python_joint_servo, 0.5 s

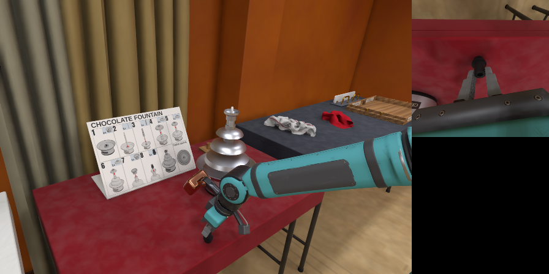R joints -27 -17 139 0 36 0, 459 201 45, 34 17 -92, -45 89 0, 21. Camera -94 521 637, 81 -43 -40, -44 -89 5
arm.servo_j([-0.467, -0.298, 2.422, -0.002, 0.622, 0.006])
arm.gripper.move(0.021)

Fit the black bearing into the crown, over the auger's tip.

arm.servo_j([-0.461, -0.340, 2.341, -0.013, 0.747, 0.032])
arm.gripper.move(0.000)
